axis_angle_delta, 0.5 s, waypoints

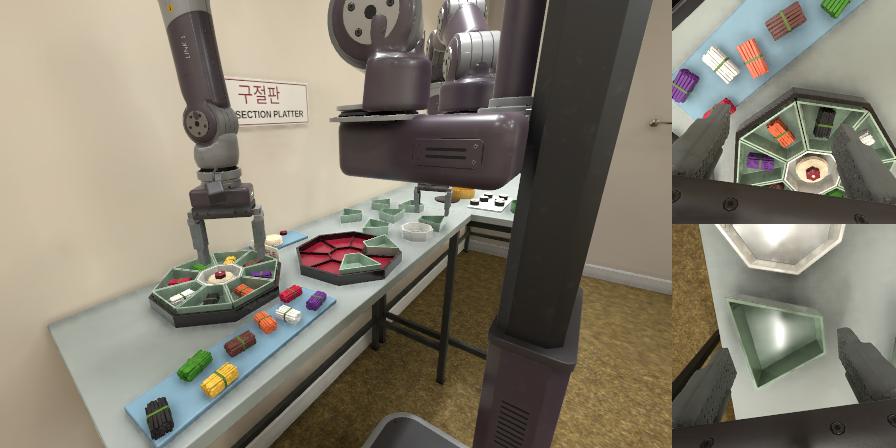R 223 -424 60, 0 -1 -100, 99 17 0, 91. L 301 293 150, 0 0 -100, 72 70 0, 91. Base. Camera -167 553 372, 61 -72 -33, -77 -63 -4

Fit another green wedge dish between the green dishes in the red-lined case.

right position: -0.2 0.0 -2.3; rotation: 0.06 0.12 0.99 0.5
left position: 0.0 0.0 0.0
base: 0.0 0.0 0.0
